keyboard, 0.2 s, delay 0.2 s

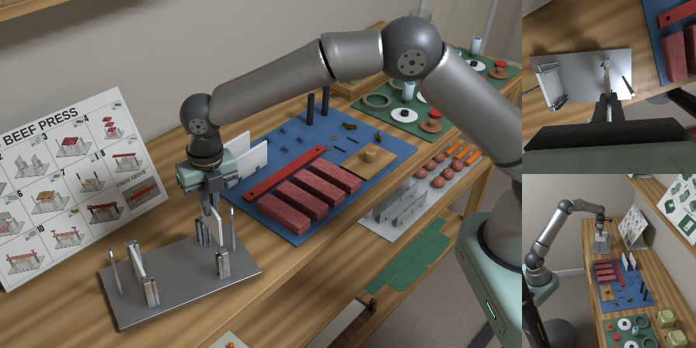R -110 729 787, 0 100 0, 89 0 46, 7. Base. Camera 892, -1 63 78, 100 1 0

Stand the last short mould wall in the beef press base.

> f1 x7
